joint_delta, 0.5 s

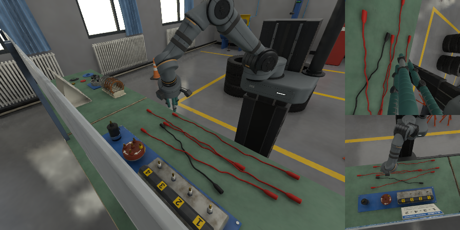R joints 0 31 41 98 -49 63 4, 456 -294 181, -33 -29 -90, -44 -79 42, 32. Torso joints 806. Base. Camera 938 231 619, -55 -61 -57, -71 70 -7

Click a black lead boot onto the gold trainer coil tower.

R492474539526409445440500 B500500500
